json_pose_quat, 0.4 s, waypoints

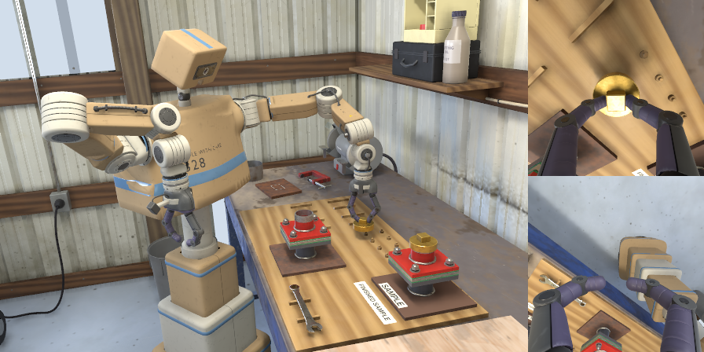R 301 -302 242, 0 0 -100, -100 0 0, 24, tips 0 -21 130, 0 20 130. L 442 359 87, 0 0 -100, 97 25 1, 19, tips 0 19 145, 0 -18 146. Base. Camera 1110 -952 740, -61 73 -32, 78 62 -7
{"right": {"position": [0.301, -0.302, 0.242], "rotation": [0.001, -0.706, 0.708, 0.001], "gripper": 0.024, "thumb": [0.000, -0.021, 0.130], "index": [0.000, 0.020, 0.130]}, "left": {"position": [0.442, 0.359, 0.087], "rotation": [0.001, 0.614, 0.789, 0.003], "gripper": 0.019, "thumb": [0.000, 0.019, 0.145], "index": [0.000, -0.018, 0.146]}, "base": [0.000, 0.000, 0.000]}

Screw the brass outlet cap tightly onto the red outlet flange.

{"right": {"position": [0.301, -0.303, 0.242], "rotation": [0.002, -0.706, 0.708, 0.002], "gripper": 0.025}, "left": {"position": [0.392, 0.240, 0.191], "rotation": [0.000, 0.464, 0.886, 0.001], "gripper": 0.004, "thumb": [0.000, -0.004, 0.135], "index": [0.000, 0.017, 0.127]}}
